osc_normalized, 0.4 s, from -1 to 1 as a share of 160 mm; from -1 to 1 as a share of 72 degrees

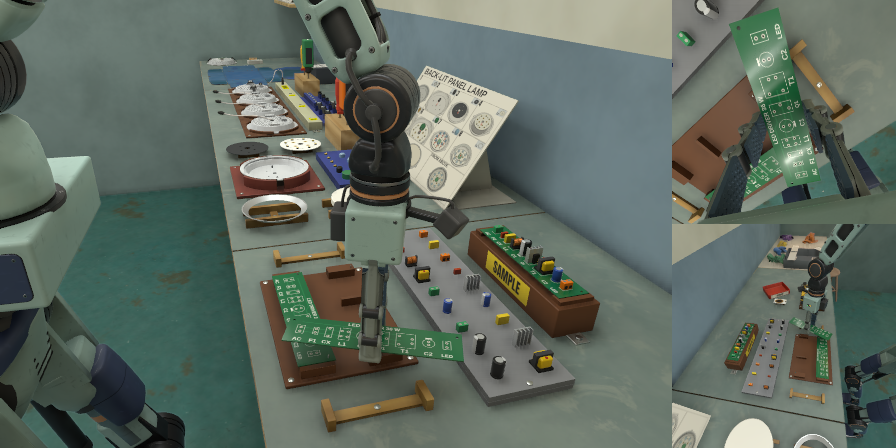R 453 -113 73, 0 0 -100, -37 -93 0, 49. Base. Camera 304 -591 467, 18 88 -45, 98 -20 0

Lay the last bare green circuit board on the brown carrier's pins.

[0.061, 0.461, 0.001, -0.002, 0.000, -0.577, 0.38, 0.000, 0.000, 0.000]
